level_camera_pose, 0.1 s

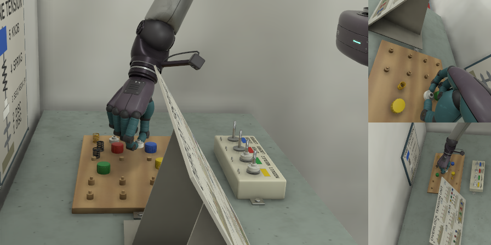R -74 377 999, 0 100 0, -34 0 -94, 7, tips 18 31 107, 19 62 108, 7 44 64, -10 41 57, -21 40 52. Base. Camera 423, 2 30 95, 100 -5 0
R481594500500600500466500406007t500500500i500500500m500500500r500500500l500500500 B500500500

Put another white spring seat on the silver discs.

R495588504500600500458500409000t501508496i501491496m500501499r499500499l500500499
